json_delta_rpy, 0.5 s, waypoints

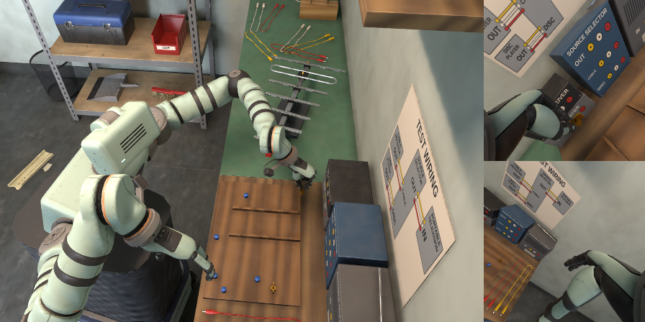R 484 -265 454, 0 0 -100, 100 0 0, 81, tips 13 -10 103, 18 89 104, 3 90 105. L 635 211 143, 5 0 -100, -99 -11 -5, 0, tips 13 -34 104, 14 -44 105, 5 -38 53. Base. Camera 689 -558 1134, -20 62 -76, 95 30 -1

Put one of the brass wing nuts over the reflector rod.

{"right": {"position": {"x": -0.1, "y": 0.3, "z": 0.1}, "thumb": {"thumb_x": 0.0, "thumb_y": 0.1, "thumb_z": 0.0}, "index": {"index_x": 0.0, "index_y": -0.1, "index_z": 0.0}}, "left": {"position": {"x": -24.0, "y": 186.5, "z": 0.2}, "rotation": {"roll": 0.1, "pitch": -1.5, "yaw": -4.8}, "thumb": {"thumb_x": 2.4, "thumb_y": -10.0, "thumb_z": -3.8}, "index": {"index_x": 1.9, "index_y": 9.7, "index_z": -3.8}, "middle": {"middle_x": 0.0, "middle_y": 0.0, "middle_z": -0.2}}}
